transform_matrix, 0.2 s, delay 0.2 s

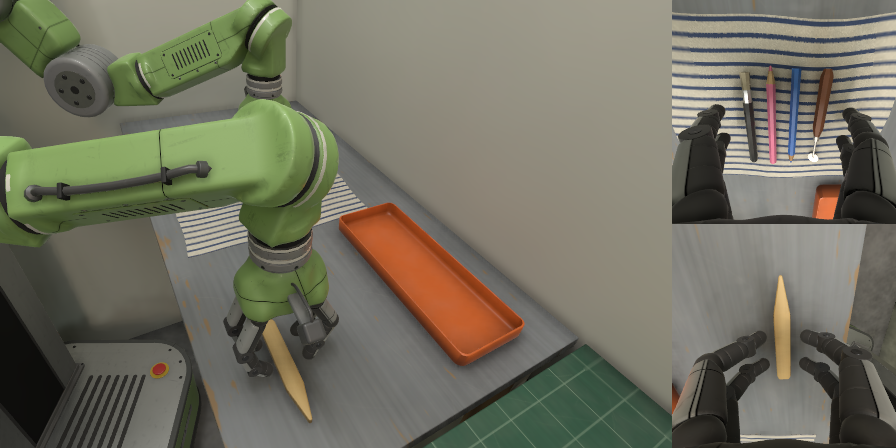R 490 -210 39, 0 0 -100, -92 -40 0, 37, tips 18 -26 146, 18 26 147, -18 26 147, -18 -26 146. L 444 184 50, 0 0 -100, 92 40 0, 126, tips 18 74 147, 18 -74 147, -18 -74 146, -18 74 146. Base. Camera 506 -495 448, 9 79 -61, 100 -6 7
right matrix: 0.403 -0.915 0.001 0.490 -0.915 -0.403 -0.001 -0.210 0.001 0.000 -1.000 0.039; gripper: 0.037; thumb: 0.018 -0.026 0.146; index: 0.018 0.026 0.147; middle: -0.018 0.026 0.147; ring: -0.018 -0.026 0.146
left matrix: -0.402 0.916 0.001 0.444 0.916 0.402 -0.003 0.184 -0.003 0.000 -1.000 0.050; gripper: 0.126; thumb: 0.018 0.074 0.147; index: 0.018 -0.074 0.147; middle: -0.018 -0.074 0.146; ring: -0.018 0.074 0.146
base: 0.000 0.000 0.000

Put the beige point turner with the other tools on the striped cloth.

right matrix: 0.408 -0.913 0.003 0.491 -0.913 -0.408 -0.002 -0.211 0.003 -0.002 -1.000 0.013; gripper: 0.023; thumb: 0.018 -0.019 0.147; index: 0.018 0.018 0.146; middle: -0.018 0.018 0.147; ring: -0.018 -0.018 0.146
left matrix: -0.402 0.916 0.002 0.445 0.916 0.402 -0.004 0.184 -0.004 0.001 -1.000 0.022; thumb: 0.018 0.073 0.147; index: 0.018 -0.073 0.147; middle: -0.018 -0.073 0.146; ring: -0.018 0.073 0.146
